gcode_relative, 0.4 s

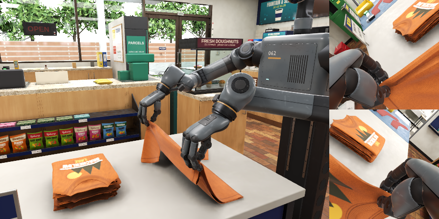R 622 -251 937, 5 0 -100, 99 -13 5, 0, tips 18 44 121, 25 60 124, 6 60 124, -13 54 121. L 676 124 937, 4 -1 -100, -99 14 -4, 0, tips 18 -46 120, 25 -61 125, 6 -59 124, -13 -54 121. Base. Camera 1032 564 1221, -49 -84 -24, -86 51 0

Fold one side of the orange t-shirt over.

T1 G91 G1 X14.1 Y-1.9 Z48.1 A-0.6 B-2.7 C0.8 S0.0
T2 G91 G1 X9.0 Y-0.5 Z48.2 A-0.3 B-3.0 C0.9 S0.0
T2 M100 (thumb) 0.0 -1.0 -0.8
